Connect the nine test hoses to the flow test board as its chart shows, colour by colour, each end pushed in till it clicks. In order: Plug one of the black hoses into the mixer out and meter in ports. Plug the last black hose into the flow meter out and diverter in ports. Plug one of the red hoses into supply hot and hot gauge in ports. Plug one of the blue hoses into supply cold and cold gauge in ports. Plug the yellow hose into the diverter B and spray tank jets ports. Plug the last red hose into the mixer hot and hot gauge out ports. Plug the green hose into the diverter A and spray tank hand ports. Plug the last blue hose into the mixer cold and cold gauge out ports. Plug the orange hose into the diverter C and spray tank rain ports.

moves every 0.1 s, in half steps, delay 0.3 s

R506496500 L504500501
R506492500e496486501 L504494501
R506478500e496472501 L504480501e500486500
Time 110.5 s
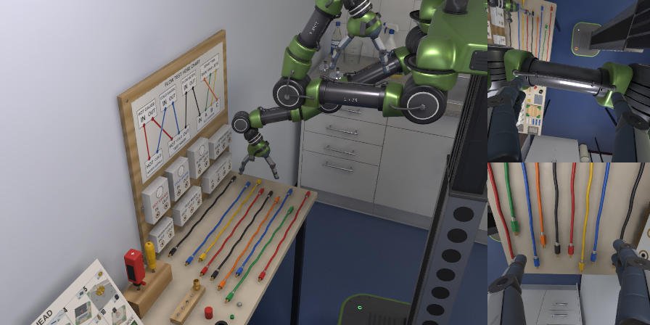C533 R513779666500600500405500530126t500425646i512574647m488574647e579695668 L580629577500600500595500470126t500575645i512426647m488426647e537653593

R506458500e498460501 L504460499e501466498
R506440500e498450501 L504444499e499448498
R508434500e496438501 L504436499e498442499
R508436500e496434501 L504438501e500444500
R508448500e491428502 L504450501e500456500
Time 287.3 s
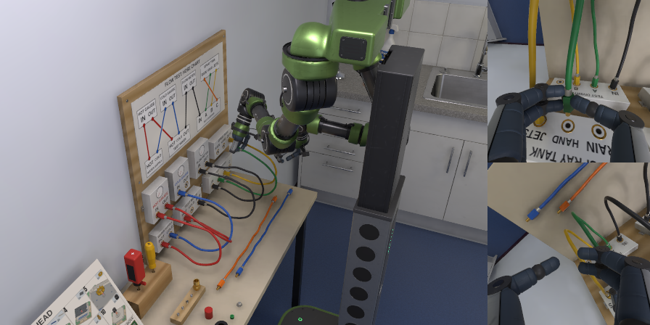C533 R538769674454588511424467444024t500479630i512520630m488520630e631712628 L492763684489597524453516413006t500510626i512487632m488487632e527702603

hold
hold
R501498496
hold
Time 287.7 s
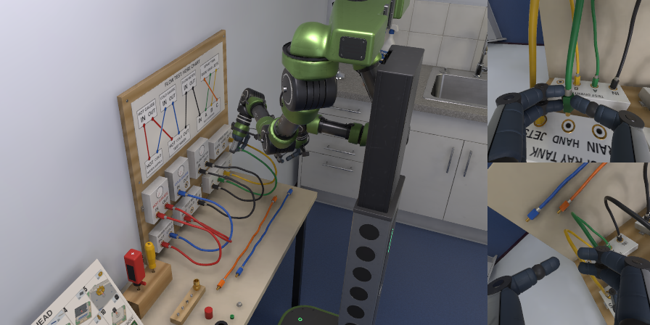C533 R539769674454588511424467444024t500479630i512520630m488520630e632712628 L492763684489597524453516413006t500510626i512487632m488487632e527702603

hold
L484496504499500496500
L468494510496500491500
L459494513
L461494512
L468496510
L473496507
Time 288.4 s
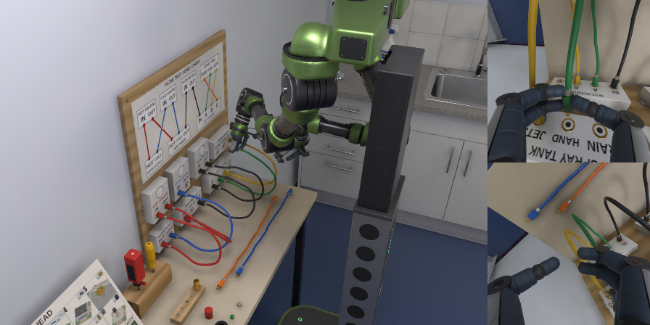C533 R539769674454588511424467444024t500479630i512520630m488520630e632712628 L489763686491597522453516413006t500510626i512487632m488487632e524699606

L482498505
L491498502
Lt500487492i500514491m500515491
Lt500485490i500516490m500517489
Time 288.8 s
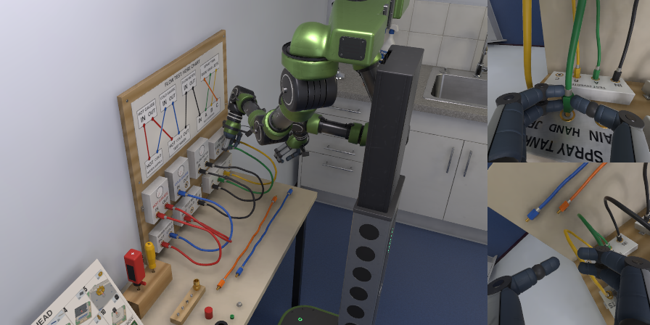C533 R538769674454588511424467444024t500479630i512520630m488520630e632712628 L484763688493597522453516413006t500510626i512487632m488487632e521695609

Lt500483488i500517488m500518488
hold
L491496502i500517489
L484496506
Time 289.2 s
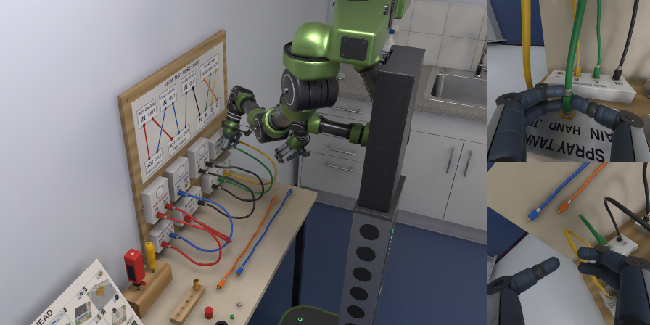C533 R539769674454588511424467444024t500479630i512520630m488520630e632712628 L484763688493597522453516413006t500510626i512487632m488487632e521695609

L474496509
L470494510
L468494512
hold
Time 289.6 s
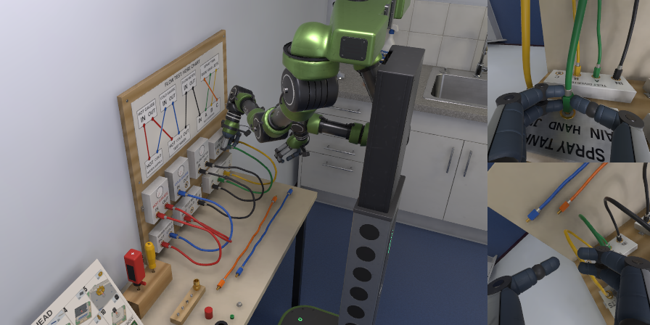C533 R539769674454588511424467444024t500479630i512520630m488520630e632712628 L483763688493597521453516413006t500510626i512487631m488487632e520693610

L486496504
L501496498
L507496496
L508496494
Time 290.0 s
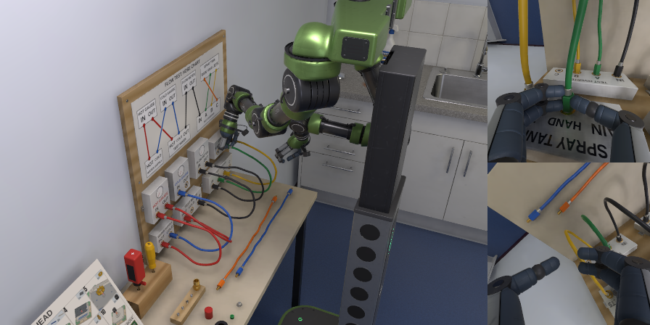C533 R539769673454588511424467444024t500479630i512520630m488520630e632712628 L481763689493598521453516413006t500510626i512487631m488487632e519691612

hold
Lt500485490i500516490m500517489
Lt500487492i500515491m500516490
hold
